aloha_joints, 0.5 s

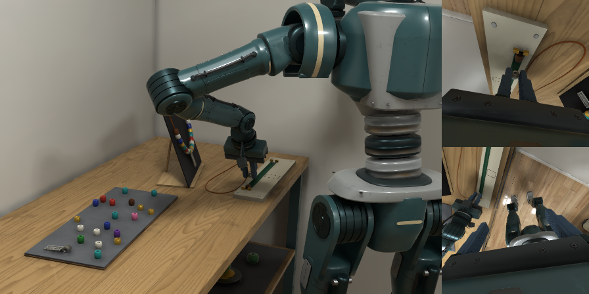R joints 97 4 -73 110 103 -104 108, 284 49 361, 0 0 -100, 0 -100 0, 110. L joints -8 73 -37 131 32 -43 26, 313 245 54, 41 -29 -87, 57 82 -1, 15. Torso joints 495. Base. Camera -1216 732 601, 93 -24 -28, -24 -97 4
[-0.145, 1.266, -0.645, 2.285, 0.553, -0.757, 0.462, 0.13, 1.695, 0.075, -1.279, 1.922, 1.796, -1.806, 1.893, 1.00, 0.495, 0.000, 0.000, 0.000]

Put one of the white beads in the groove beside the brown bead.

[-0.146, 1.208, -0.672, 2.219, 0.525, -0.735, 0.427, 0.11, 1.695, 0.075, -1.279, 1.922, 1.796, -1.806, 1.893, 1.00, 0.495, 0.000, 0.000, 0.000]
